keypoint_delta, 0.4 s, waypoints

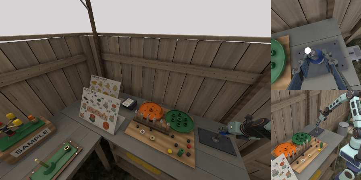R 618 593 351, 21 86 47, 91 1 -42, 39. Base. Camera 727, 0 57 82, 100 0 0

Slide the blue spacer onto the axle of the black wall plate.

R501572500508501495492500503 B500500500
